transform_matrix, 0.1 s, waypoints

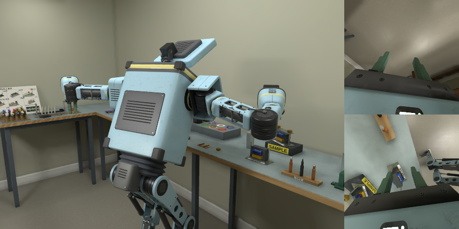R 228 -503 170, 0 0 -100, -88 47 0, 49. L 114 818 172, 0 0 -100, -91 -42 0, 64. Base. Camera -1099 -824 541, 82 54 -20, 55 -84 -1
right matrix: -0.474 -0.880 -0.002 0.228 -0.880 0.474 0.000 -0.503 0.001 0.002 -1.000 0.170; gripper: 0.049
left matrix: 0.422 -0.906 0.000 0.114 -0.906 -0.422 0.001 0.818 -0.001 0.000 -1.000 0.172; gripper: 0.064
base: 0.000 0.000 0.000

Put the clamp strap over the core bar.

right matrix: -0.474 -0.881 -0.002 0.228 -0.881 0.474 0.000 -0.503 0.001 0.002 -1.000 0.170
left matrix: 0.415 -0.910 0.000 0.114 -0.910 -0.415 0.001 0.817 -0.001 0.000 -1.000 0.173
base: -0.001 -0.013 -0.217
